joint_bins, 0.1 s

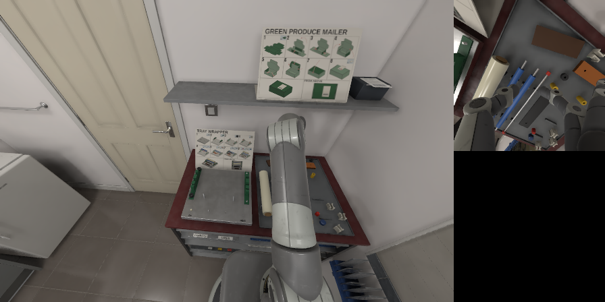R joints -8 54 -32 74 10 72 12, 717 -125 166, 0 0 -100, 51 -86 0, 38, tips 0 -32 176, 30 124 157, 0 30 178, -30 125 157. Torso joints 839. Base. Camera 21 165 892, 72 7 -69, 10 -99 0

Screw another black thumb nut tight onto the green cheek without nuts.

133 134 125 117 130 134 138 64 128 128 128 128 128 128 128 128 128 128 128 128 128 128 128 128
